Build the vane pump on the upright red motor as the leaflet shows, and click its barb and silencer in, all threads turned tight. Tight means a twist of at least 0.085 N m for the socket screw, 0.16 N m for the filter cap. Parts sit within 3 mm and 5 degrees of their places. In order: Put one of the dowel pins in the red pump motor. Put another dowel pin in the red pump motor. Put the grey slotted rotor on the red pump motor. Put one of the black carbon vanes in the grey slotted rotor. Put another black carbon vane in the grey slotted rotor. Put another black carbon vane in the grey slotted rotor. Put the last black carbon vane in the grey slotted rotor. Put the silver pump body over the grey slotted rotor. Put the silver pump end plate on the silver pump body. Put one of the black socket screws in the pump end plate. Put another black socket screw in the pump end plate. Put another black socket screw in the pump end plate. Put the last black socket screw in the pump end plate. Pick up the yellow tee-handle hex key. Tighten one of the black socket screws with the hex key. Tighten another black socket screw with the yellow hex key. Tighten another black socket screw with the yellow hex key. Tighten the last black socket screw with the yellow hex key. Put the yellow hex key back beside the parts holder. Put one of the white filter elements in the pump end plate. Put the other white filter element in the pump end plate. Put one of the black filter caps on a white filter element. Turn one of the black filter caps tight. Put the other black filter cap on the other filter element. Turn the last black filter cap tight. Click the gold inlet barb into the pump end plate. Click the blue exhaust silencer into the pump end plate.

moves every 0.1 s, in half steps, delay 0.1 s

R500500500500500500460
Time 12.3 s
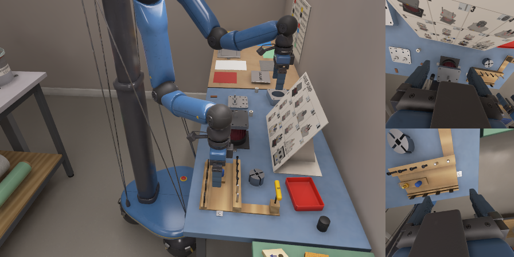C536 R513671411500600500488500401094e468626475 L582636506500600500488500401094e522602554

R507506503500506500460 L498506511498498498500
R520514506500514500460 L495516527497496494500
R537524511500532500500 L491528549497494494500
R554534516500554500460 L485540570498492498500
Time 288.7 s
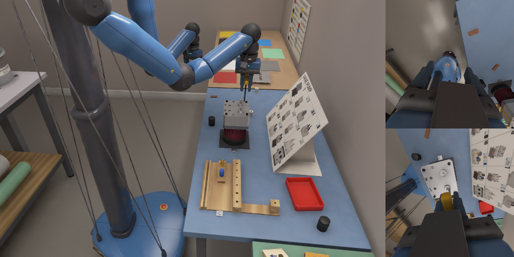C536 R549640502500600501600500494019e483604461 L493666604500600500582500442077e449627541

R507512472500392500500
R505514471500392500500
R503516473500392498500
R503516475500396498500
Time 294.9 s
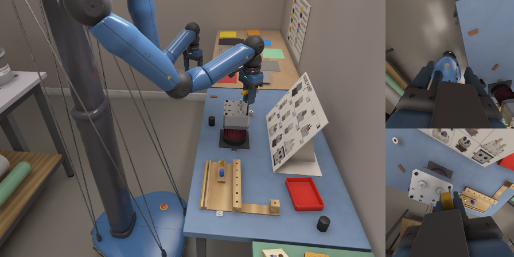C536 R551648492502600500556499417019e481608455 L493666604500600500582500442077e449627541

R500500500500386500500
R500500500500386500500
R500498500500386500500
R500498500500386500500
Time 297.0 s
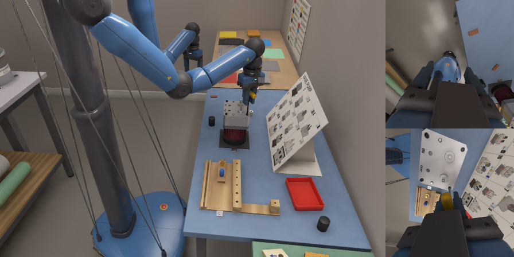C536 R551650492500600501597500526019e481608454 L493666604500600500582500442077e449627541

R500500500500614500500
R500500500500614500500
R498500500500614500500
R498500500500614500500
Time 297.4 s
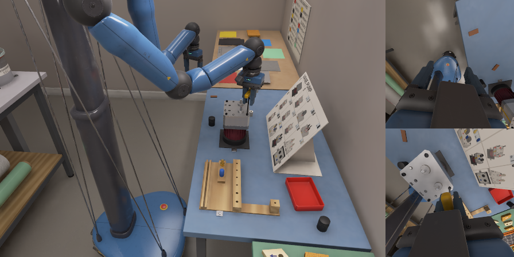C536 R551650492501600501581500441019e481608454 L493666604500600500582500442077e449627541

R500500500500614500500
R500500500500614500500
R498500500500614500500
R498500500500614500500
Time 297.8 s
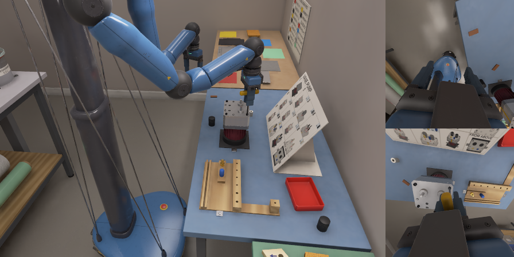C536 R551650492501600499507499400019e481608455 L493666604500600500582500442077e449627541

R500500500500614500500
R500500500500614500500
R498500500500614500500
R498500500500614500500
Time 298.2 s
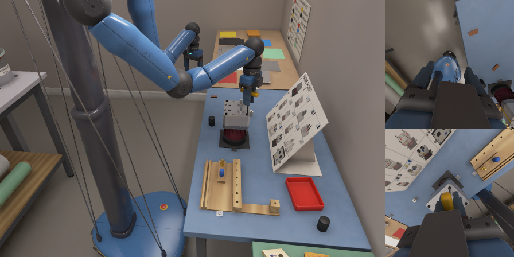C536 R550650492500600498427499431019e482607455 L493666604500600500582500442077e449627541

R500500500500614500500
R500500500500614500500
R500500500500614500500
R500500500500616500500
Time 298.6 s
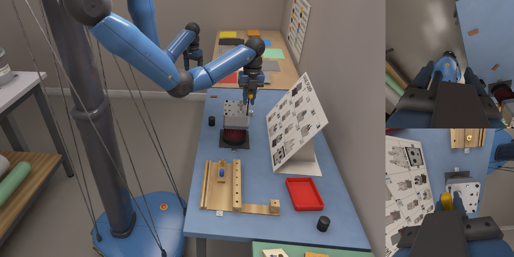C536 R550650492499600499401499512019e482607455 L493666604500600500582500442077e449627541

R500500500500606500500
R498494500500562500500
R498490500500508500500
R500490500500450500500
